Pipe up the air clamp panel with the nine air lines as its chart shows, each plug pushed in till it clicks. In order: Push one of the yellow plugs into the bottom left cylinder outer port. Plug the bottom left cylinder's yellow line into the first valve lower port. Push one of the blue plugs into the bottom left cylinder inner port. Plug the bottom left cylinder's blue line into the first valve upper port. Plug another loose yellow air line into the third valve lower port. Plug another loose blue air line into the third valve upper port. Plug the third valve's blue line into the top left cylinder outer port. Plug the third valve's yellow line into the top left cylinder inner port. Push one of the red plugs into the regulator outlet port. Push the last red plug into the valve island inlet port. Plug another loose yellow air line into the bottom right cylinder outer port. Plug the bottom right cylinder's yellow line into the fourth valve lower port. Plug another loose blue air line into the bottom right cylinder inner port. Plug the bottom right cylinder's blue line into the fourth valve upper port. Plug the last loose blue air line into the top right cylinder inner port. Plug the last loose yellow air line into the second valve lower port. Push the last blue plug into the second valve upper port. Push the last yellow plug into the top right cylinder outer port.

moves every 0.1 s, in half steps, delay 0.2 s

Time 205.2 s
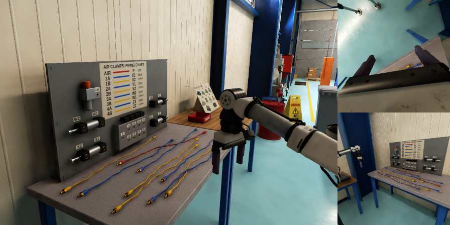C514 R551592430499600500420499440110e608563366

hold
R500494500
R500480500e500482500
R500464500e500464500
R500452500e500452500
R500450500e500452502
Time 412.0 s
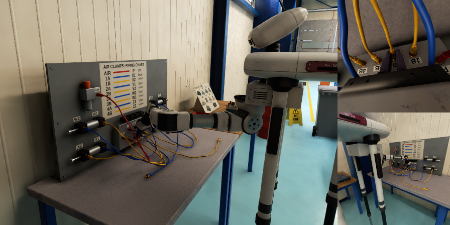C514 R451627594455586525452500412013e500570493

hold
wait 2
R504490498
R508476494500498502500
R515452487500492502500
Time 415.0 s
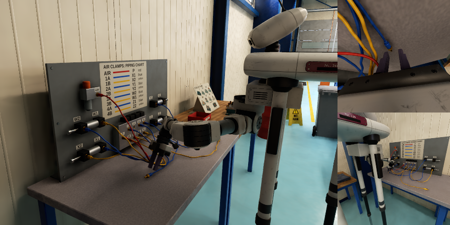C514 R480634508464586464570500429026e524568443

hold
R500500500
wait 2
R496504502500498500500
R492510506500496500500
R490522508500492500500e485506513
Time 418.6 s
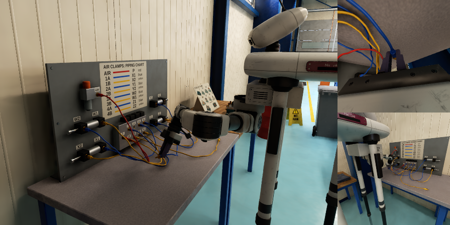C514 R492612517455587479542500409013e531556439

R478458631500544500500e432482581
R474470635502544500500e434494587
R470478635502544500500e442496586
R464486633502544500500e448502588
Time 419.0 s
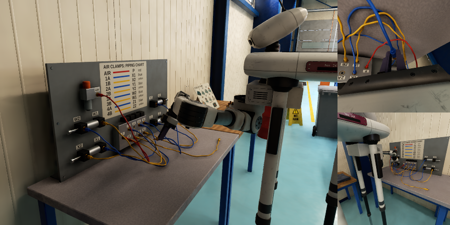C514 R488604540451587491516500401013e517551456

R458490632502544500500e454506584
R446494628502544500500e460510580
R435496621502544500500e467516575
R421504607502544502500e473522567
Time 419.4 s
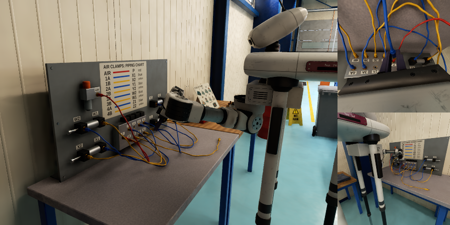C514 R479602567451587507485500401013e508552473

R414516592502540502500e475534559
R421530569502534502500e482534543
R434540547500526500500
R455536526500516500500
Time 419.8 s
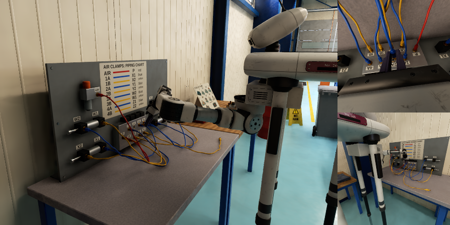C514 R462605588456587522456500410013e502557486

R473526513
R488514503
hold
hold
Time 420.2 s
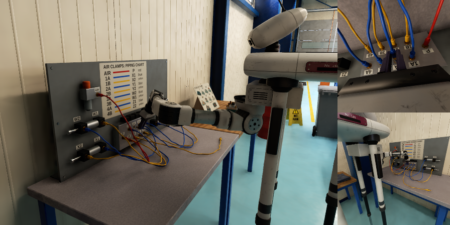C514 R457610591457587524452500412013e501561489

hold
hold
hold
hold
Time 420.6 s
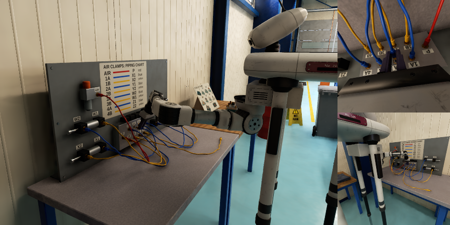C514 R457610591457587524452500412013e501562489

R494500504
R486500505
R482500509
R481498511500500502500
R481498511
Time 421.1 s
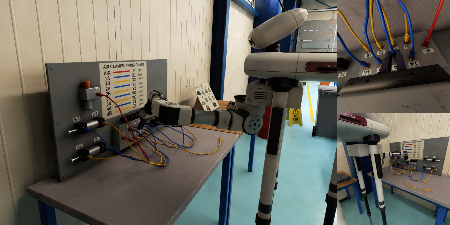C514 R455610592457587524452500412013e501562491

R479500511502500502500
R478502509
R480502509502500504500
R480502509
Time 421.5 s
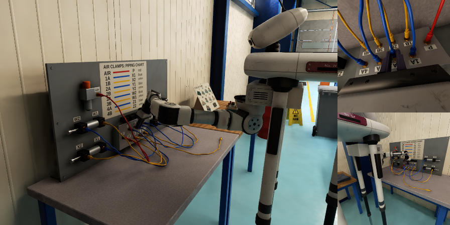C514 R452610594457587524452501412013e500563493

R478502509502498506500
hold
hold
R490502502e500496498
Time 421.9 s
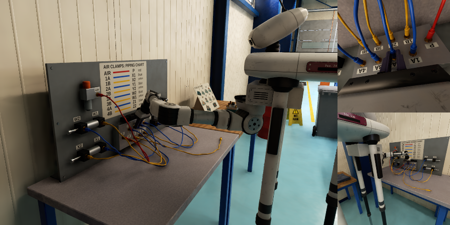C514 R451610594456586524452500412013e500563494

R496502498e502492490
R498502498
R500502496
hold
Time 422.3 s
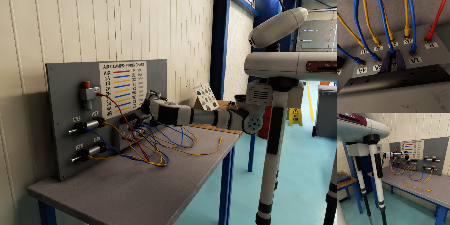C514 R451610594455586525452500412013e500562493

R500500496500500500500
hold
hold
R500500496500498500512
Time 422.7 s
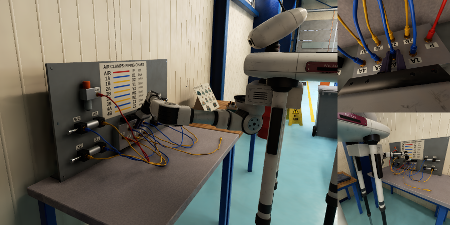C514 R451610594454585525452500412013e500562493

hold
hold
R502500498
hold
hold
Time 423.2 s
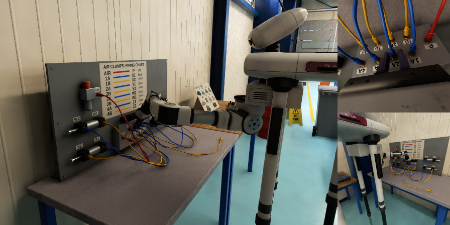C514 R451610594454585525452500412025e500562492

hold
R506492496
R518484493498502500500
R542476490498506500500
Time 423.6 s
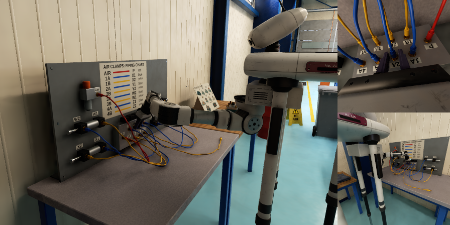C514 R452609594454585525452500412025e500562492

R567472489500510500500
R592474494500518500500e510482464
R614484499500526498500e509484468
R628494506500532498500e509488472
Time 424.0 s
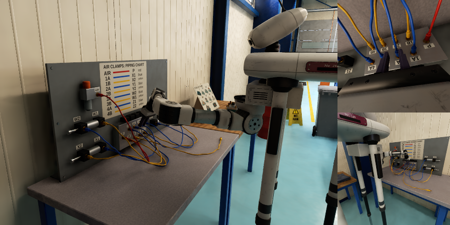C514 R467604592456585529444499417025e502559487

R632504512500532498500e505498484
R629510518498532498500e500500500
R631514524498532498500e495502512
R631518528500534498500e493508522
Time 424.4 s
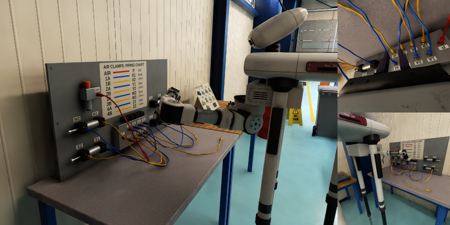C514 R490604594463585536429499430025e503558483

R629520534500534498500e490508538
R624522542500532498500e488508554
R622524547498532498500e487506569
R620524553498532498500e490504586
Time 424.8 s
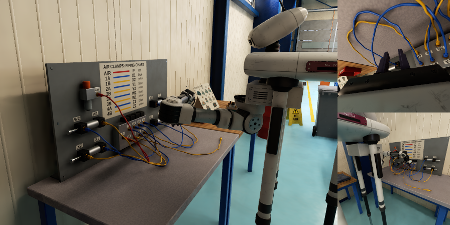C514 R516608600473586544415499448025e501559491

R618522557498534498500e494504594
R615524561500534500500e498510600
R615524561500532500500e503516606
R615524561500532500500e511516611
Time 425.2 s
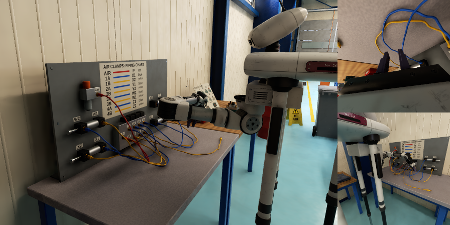C514 R544614614485586548404499472025e500560509

R615524559500532498500e517510605
R618524555500532498500
R616528551500532500500
R616532547500532500500
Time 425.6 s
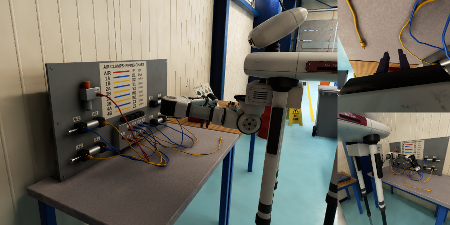C514 R564618624495587550400500491025e503563532

R608540543500530500500e540522592
R587546532500526500500e533522570
R561548523500520500500e526526549
R534540511e517524529
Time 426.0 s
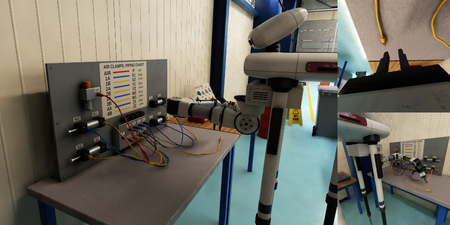C514 R586626633506587549401499513025e511567551

R516530505
R502516502
hold
hold
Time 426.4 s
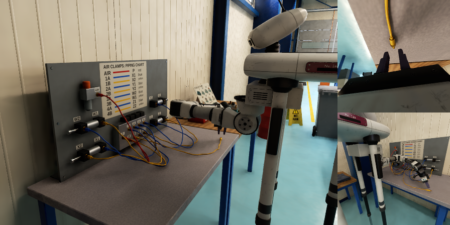C514 R591633635508587549401500517025e513571555

R500500500
hold
R500500500500502500500
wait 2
R500506498
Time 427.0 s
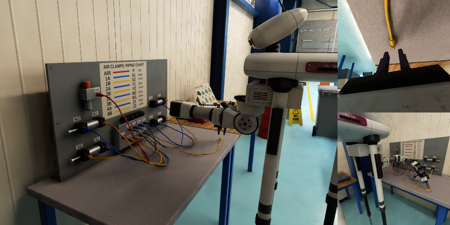C514 R591633635508587549402500518025e513571555

R500514498500504498500
R498528498500508498500
R498536500500510500500
R498538498500508500500
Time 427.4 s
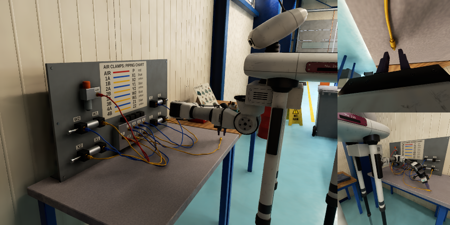C514 R591637634511587549402500521025e512574554

R500532498500506500500e502512500
R500524498
R502514500
R500508500
